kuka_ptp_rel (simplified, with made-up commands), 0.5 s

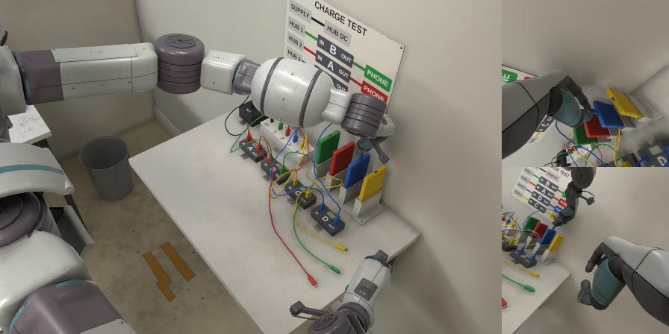R joints 100 86 -127 114 -60 -25 140, 605 -441 952, 56 15 -82, 79 20 58, 10, tips 24 37 133, 26 80 135, 9 54 93. L joints 91 -4 -88 57 36 -87 57, 845 -164 1014, -1 38 -93, -100 -1 0, 0, tips 25 -50 153, 29 -71 154, 9 -54 93. Torso joints 543. Base. Camera 73 -696 1882, 41 55 -73, 80 -60 0

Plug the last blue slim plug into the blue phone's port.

R: PTP_REL {A1 0.01, A2 -0.07, A3 0.03, A4 -0.13, A5 -0.09, A6 0.05, A7 0.18}
R: GRIP(10.0)
L: PTP_REL {A1 -0.12, A2 0.85, A3 -0.98, A4 1.16, A5 0.50, A6 1.82, A7 -0.31}
